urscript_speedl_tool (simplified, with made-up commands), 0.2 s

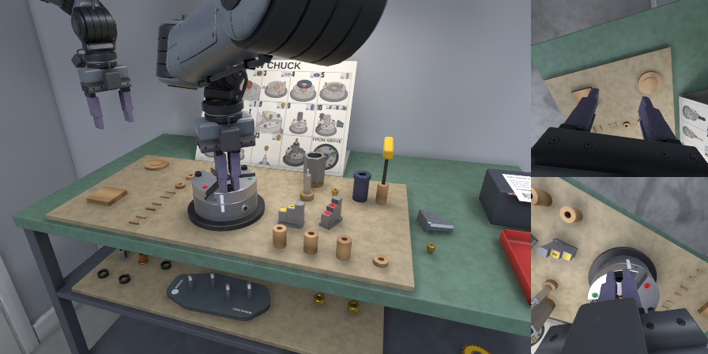R -74 281 570, 0 100 0, -94 0 -33, 12. L -368 222 803, 0 100 0, 69 0 73, 62. Base. Camera 382, -1 43 90, 100 2 0

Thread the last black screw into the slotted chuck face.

right: speedl(in_tool([0.003, -0.001, 0.000, 0.01, 0.00, 1.72]), a=5)
right: rq_move(255)
left: speedl(in_tool([0.000, 0.000, 0.000, 0.00, 0.00, 0.00]), a=5)
left: rq_move(87)
set_base([0.000, 0.000, 0.00])
